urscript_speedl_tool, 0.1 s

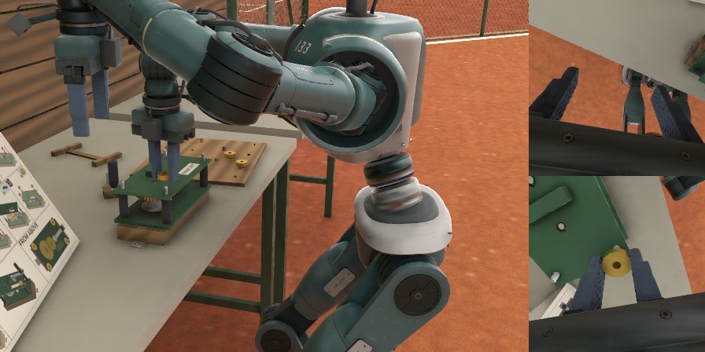R -180 416 1112, 0 100 1, 88 0 -47, 28. L -240 242 859, 0 100 0, 6 0 100, 80. Base. Camera 559, 1 35 94, 100 -2 0

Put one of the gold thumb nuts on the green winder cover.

speedl(in_tool([-0.002, -0.001, 0.030, 0.00, 0.00, 0.00]), a=5) # right
rq_move(212) # right
speedl(in_tool([0.000, 0.000, 0.000, 0.00, 0.00, 0.00]), a=5) # left
rq_move(70) # left
set_base([0.000, 0.000, 0.00])
